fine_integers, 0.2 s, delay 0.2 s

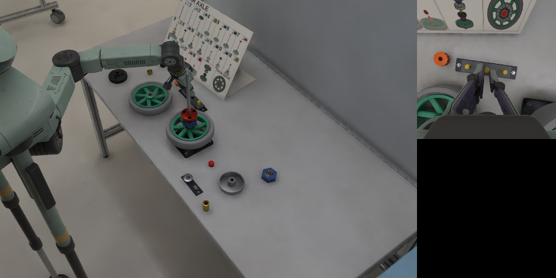R 853 -60 62, 34 -6 -94, -18 -98 0, 10. Base. Camera -209 -959 1334, 53 40 -75, 60 -80 0
85286,-6041,6226,30535,-2756,5405,1032,0,0,0

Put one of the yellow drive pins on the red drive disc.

84838,-6660,7156,30909,-375,5474,1,-2,-13,0
